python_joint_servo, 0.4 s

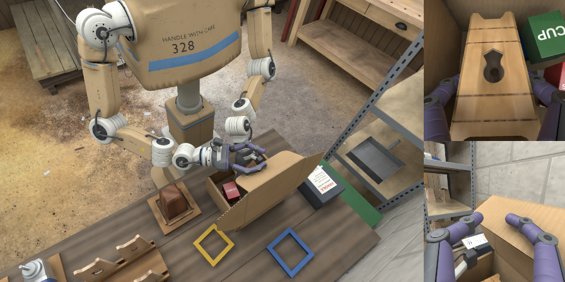R joints 16 21 -36 93 -12 12 116, 491 -38 277, 63 76 15, 77 -64 1, 30, tips 0 -24 146, 0 23 147. L joints 36 -8 -67 64 7 -72 153, 476 -6 62, 56 2 -83, 4 -100 0, 75, tips 0 46 146, 0 -45 147. Torso joints 706. Base. Camera 710 -394 896, -46 35 -81, 56 82 4
right.servo_j([0.276, 0.363, -0.629, 1.615, -0.205, 0.207, 2.020])
right.gripper.move(0.030)
right.move_thumb(0.000, -0.024, 0.146)
right.move_index(0.000, 0.023, 0.147)
left.servo_j([0.625, -0.139, -1.172, 1.109, 0.125, -1.265, 2.662])
left.gripper.move(0.075)
left.move_thumb(0.000, 0.046, 0.146)
left.move_index(0.000, -0.045, 0.147)
torso.move(0.706)
base.move(0.000, 0.000, 0.000)

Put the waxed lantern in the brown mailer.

right.servo_j([0.313, 0.486, -0.579, 1.774, -0.275, 0.064, 2.179])
right.gripper.move(0.074)
right.move_thumb(0.000, -0.043, 0.146)
right.move_index(0.000, 0.050, 0.146)
left.servo_j([0.626, -0.139, -1.171, 1.113, 0.125, -1.269, 2.662])
left.gripper.move(0.062)
left.move_thumb(0.000, 0.047, 0.146)
left.move_index(0.000, -0.046, 0.147)
